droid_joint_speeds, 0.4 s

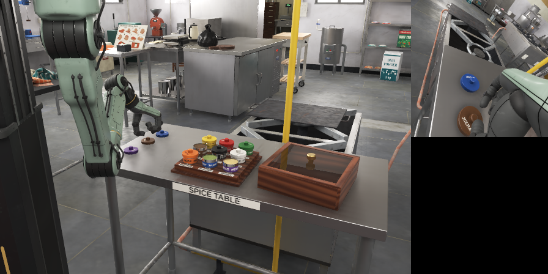R joints -88 14 112 -32 -102 45, 193 509 31, 0 0 -100, 87 49 0, 14, tips 22 33 128, 23 80 130, 8 52 89, -13 48 79. Torso joints 613. Base. Camera 331 -898 558, 7 93 -36, 100 -7 0

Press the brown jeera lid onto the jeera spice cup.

[0.01, -0.03, -0.06, 0.01, 0.08, 0.04, 0.90, 0.000, 0.007, 0.000, 0.002, -0.007, 0.001, 0.000, 0.000, 0.000, 0.000, 0.000, 0.000, 0.000, 0.000, 0.000, 0.000]
